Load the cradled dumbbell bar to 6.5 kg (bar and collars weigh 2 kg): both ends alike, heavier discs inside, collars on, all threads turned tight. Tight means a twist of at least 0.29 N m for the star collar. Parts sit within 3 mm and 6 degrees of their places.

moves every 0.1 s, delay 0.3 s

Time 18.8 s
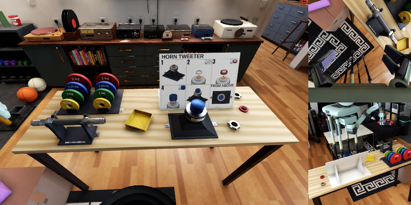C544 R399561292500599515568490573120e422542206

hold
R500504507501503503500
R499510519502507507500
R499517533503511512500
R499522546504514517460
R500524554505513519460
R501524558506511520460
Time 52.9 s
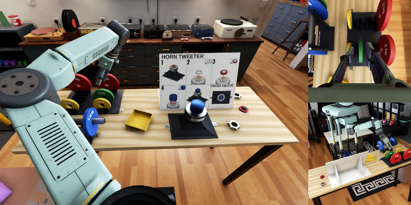C544 R434592388448585499498500600033e432547305

hold
hold
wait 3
R499501501
hold
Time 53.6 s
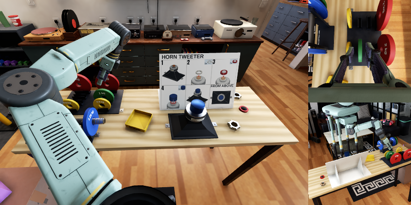C544 R434593389447585499498500600033e433547306

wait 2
R496512500
R491524500501499500500
R489532500
R491531501
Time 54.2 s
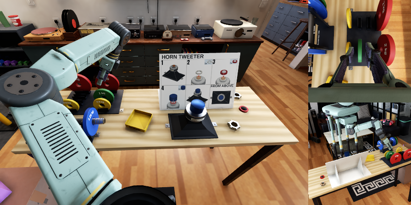C544 R434593389447585499498500600033e433547306

R495528500
R498524500
R500514500
R501505500
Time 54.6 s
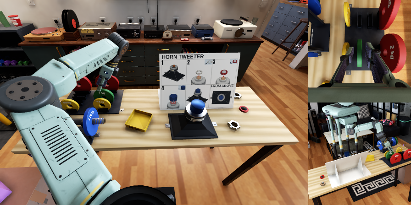C544 R430604389447585499497500600033e430553305

R501500500
R500500500500500500468
hold
hold
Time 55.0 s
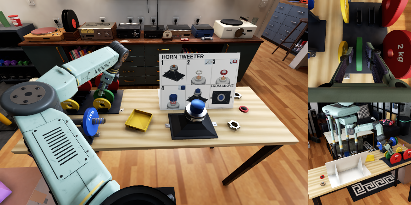C544 R430611389447585499497500600033e429556306

hold
hold
hold
hold
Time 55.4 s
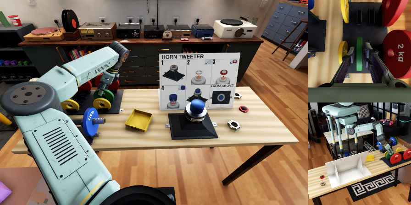C544 R430611389447585499497500600021e429556306

hold
hold
hold
R500487500
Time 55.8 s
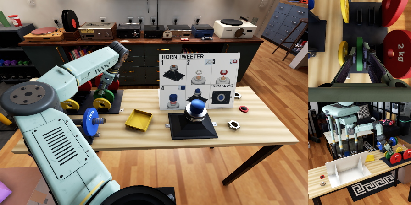C544 R430611389447585499497500600016e429556306

R500473500
R500457500500500500500
R502449499500501500500
R502446499500506500500
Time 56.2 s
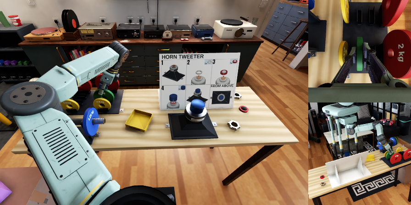C544 R430610389448585498497500600016e429555305

R502444497500511500500
R504453491500516500500
R508464487500519500500
R511477484499519500500
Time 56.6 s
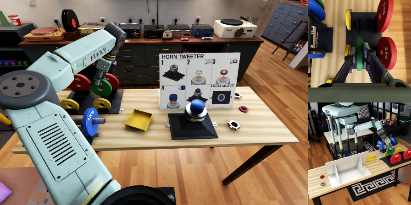C544 R430595389448586499498500600016e432546304

R514485482499519499500
R517493479499519499500
R518497477499519499500e483503474
R519500476498519499500
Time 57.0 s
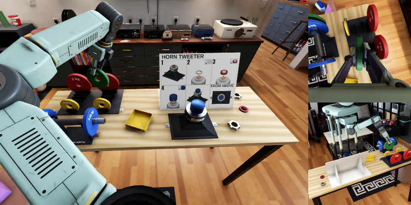C544 R433577384450586513525501597016e428539294

R519501476498519499500
R519501476499519499500
R519501476499520499500
R518502476499519499500
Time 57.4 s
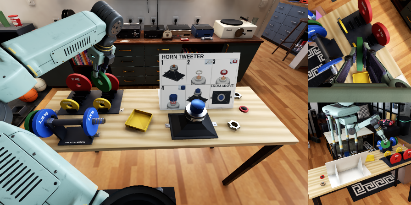C544 R439576377456587524549501587016e421539283

R517503476499518499500
R517506475499519499500
R515508475498520499500
R512511475498520499500
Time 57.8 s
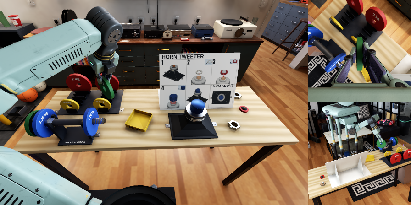C544 R447578366466588534573502568016e416542273

R510513475499519499500
R507516474499519499500
R504519475499519499500
R500523475498518498500
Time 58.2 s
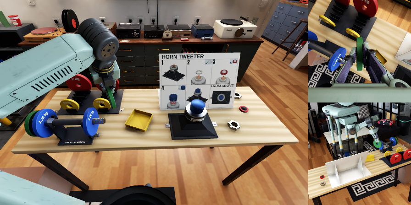C544 R453582355478589541590502544016e410549263

R497525476498517499500
R496521481499513499500
R497515487500509499500
R498507492499505500500
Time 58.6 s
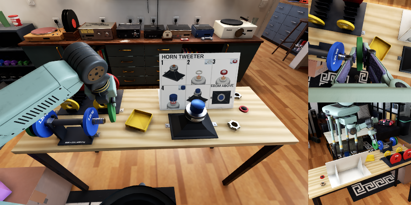C544 R455591345491589544598501518016e405562251

hold
R500497499500500500500
hold
hold
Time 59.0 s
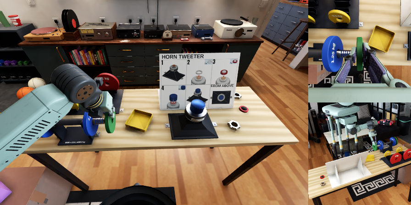C544 R454599339499590544600500503016e404572242

hold
hold
R495498499
R490500499
R487500499
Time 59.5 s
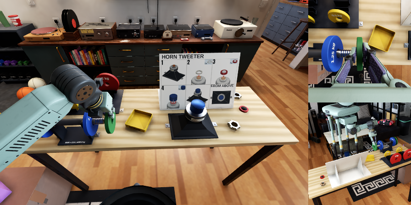C544 R454599339499590544600500503016e404572242

R488498499
R489497499
R488497498
R485497499
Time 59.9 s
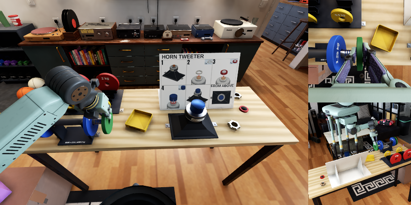C544 R450600339499590544600500503016e404574240

R486498499
R492498499
R497501499500499500510
R500500500500499500506
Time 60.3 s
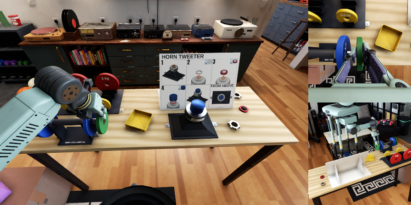C544 R445600339499590544600500503016e404575237

hold
hold
hold
hold
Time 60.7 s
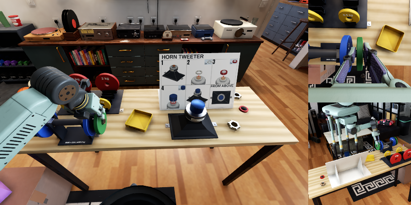C544 R443600339499590544600500504022e404576237

R500487500
R502474501500501500500e500488509
R514468505498507501500
R529474510497514502540
R545481515496521503540
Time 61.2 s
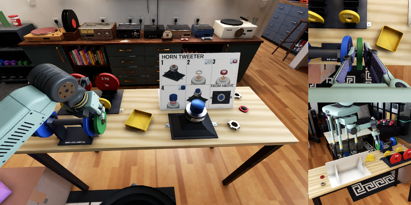C544 R443596339499590544600500504022e404575237

R556490517495525502540
R562494516494527502540
R564495515494528502538
R564496513495527501500
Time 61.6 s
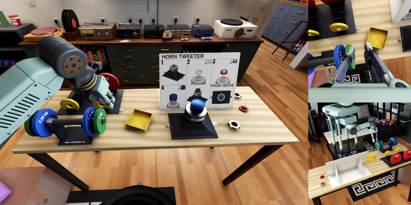C544 R457586343505592539598502482030e405566249

R565498512496527501500
R563499511496525501500
R564498510497525500500e529495556
R564497508497524500500e533496554
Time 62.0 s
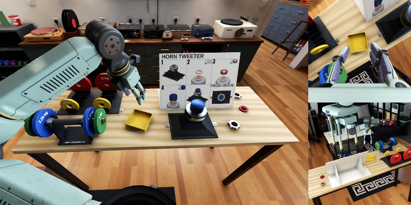C544 R484584349516595527583502445064e410559273

R564497507498524500500e538494551
R565496505499523501500e542493548
R565496504499522501500
R563496503500521500500
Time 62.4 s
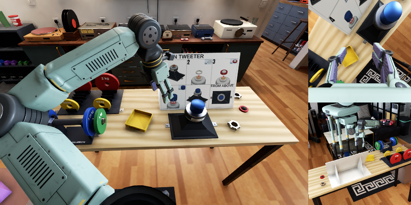C544 R510584353522596515559499419072e422556297

R563495502500521500500
R562497501500520500500
R564500500500520501500
R563507499501519502500
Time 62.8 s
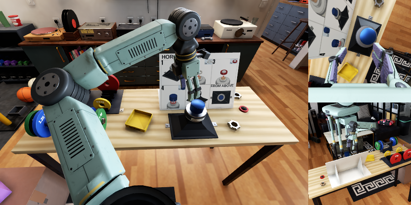C544 R537582354524597506530498405072e441553316

R561515499501519503500
R557525499501519505500
R552534498501519506500
R549540497502518507500
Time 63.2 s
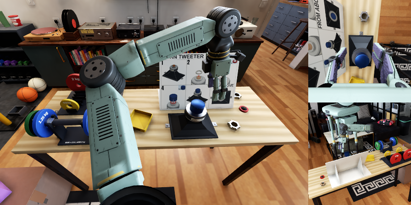C544 R564583354522598499501498400072e465551328

R546543496503517508500
R541543496504516508500
R536539496505514507500
R527529498504510505500
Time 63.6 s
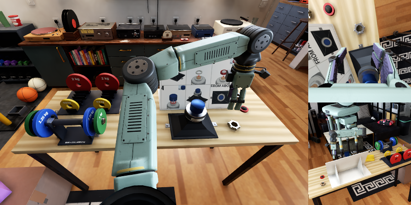C544 R586597353511599495474498403072e490554334

R518520499503507503500
R508509500502503501500
R502503500
hold
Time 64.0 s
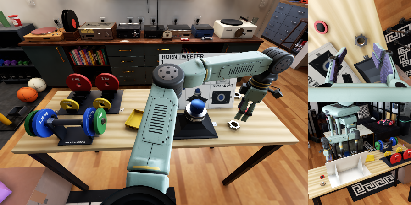C544 R600612351501600499457499410072e510559334

R499500501500500500500
hold
hold
hold
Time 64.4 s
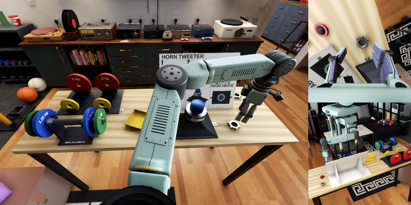C544 R601613351500600500455500411072e513560334

R498510498500501500500
R497521495
R497527495500501500500
R497527496500501500500
R498524498
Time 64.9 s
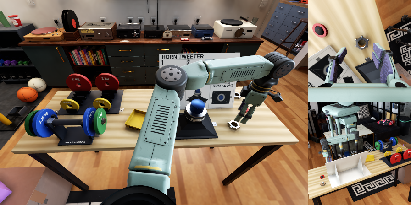C544 R601616350500600500454500411072e512561334

R499522499
R500519500
R500516500500500500471
R500509500
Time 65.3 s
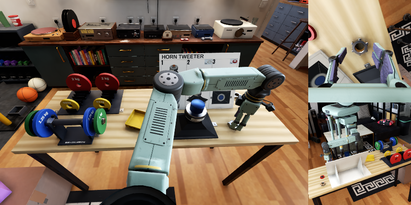C544 R600626349500600500453500412072e510566335

hold
hold
hold
hold
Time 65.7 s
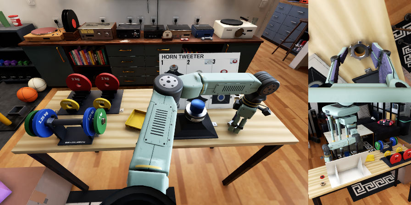C544 R600632349500600500453500412065e510569335

hold
hold
hold
hold
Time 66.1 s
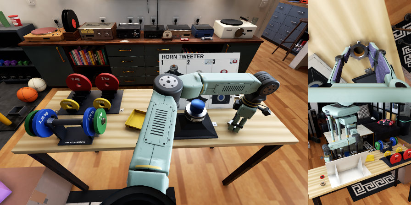C544 R600632349500600500453500412050e510569335

R500487500
R498473499
R490460494501499500500e489481499
R479455489502498500500e479480500
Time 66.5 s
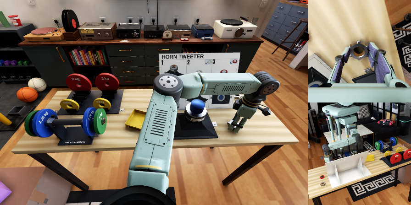C544 R600632349500600500453500412050e510569335

R472452487505499499500e470473498
R469450488507499499500e467470496
R467448489510499497500e461468493
R467449492511499495500
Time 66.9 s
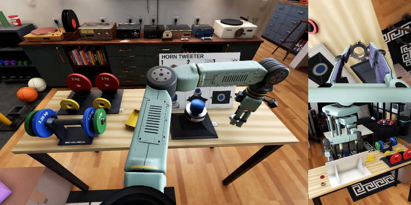C544 R594615346501600503455503411050e506562335

R466449496511498492500
R465448500510496489500
R464450504509494486500
R462453508507492485500
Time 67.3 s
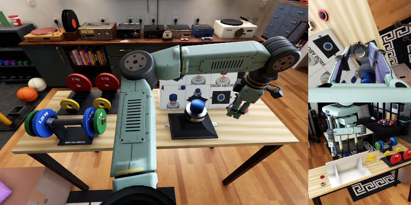C544 R582597342505599516456516412050e489549333

R463458512506490487500
R467464513505490491500
R475473511505491496500
R484482507504493499500e491494492
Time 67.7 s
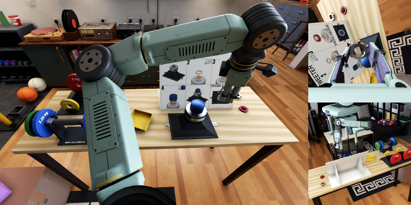C544 R567576344522593530468536412050e466543326

R492490504
R497496501501498501500
hold
R500500500500500500500
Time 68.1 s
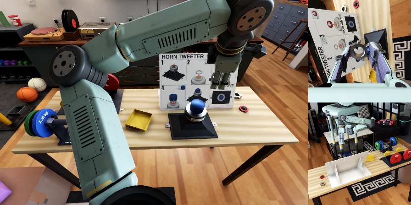C544 R556563348525588540483544412050e456541320

hold
R500500500
B501503501
B502507504
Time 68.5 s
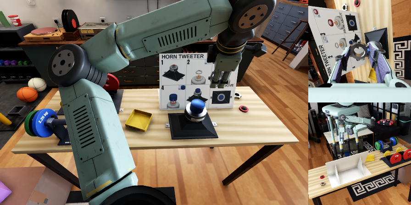C544 R555563348524588540484544412050e456540320

B503513507
B503519510
B504525513
B505529515
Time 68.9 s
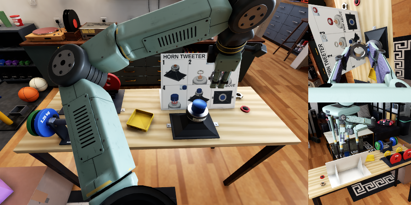C544 R555563348524589540484544412050e457540320

B507533517
B507536519
B508539520
B508541521
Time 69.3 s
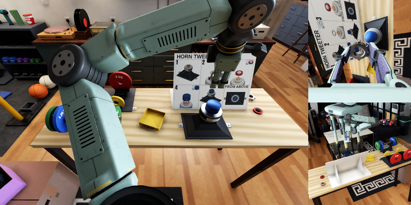C544 R555563348524588540484544412050e458540320

B508543523
B508544523
B508544523
B508544523
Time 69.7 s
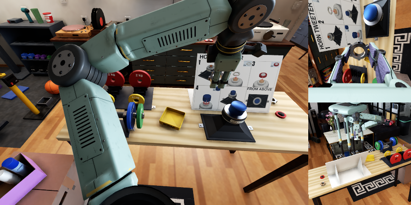C544 R555563348524589540484544412050e459540320

B508542522
B508539521
R501500500 B507537519
B506535518
